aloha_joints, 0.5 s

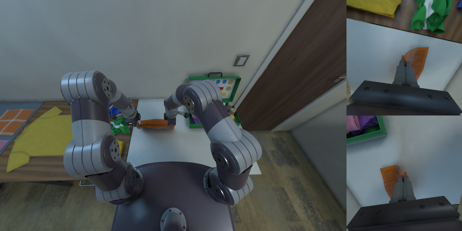R joints -30 23 35 87 -3 32 -59, 422 11 166, 6 0 -100, -100 -2 -6, 4. L joints 9 16 30 107 1 22 -98, 411 244 179, 8 1 -100, 100 4 8, 5. Torso joints 729. Base. Head 0 54. Camera 16 2 835, 58 0 -81, 0 -100 0
[0.158, 0.284, 0.525, 1.868, 0.016, 0.381, -1.705, 0.05, -0.519, 0.409, 0.605, 1.517, -0.051, 0.559, -1.030, 0.05, 0.729, 0.000, 0.000, 0.000, 0.001, 0.950]

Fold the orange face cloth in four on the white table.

[0.076, 0.041, 0.471, 2.027, -0.038, 0.468, -1.415, 0.06, -0.468, 0.279, 0.556, 1.573, -0.058, 0.631, -1.201, 0.05, 0.729, 0.000, 0.000, 0.000, -0.001, 0.949]
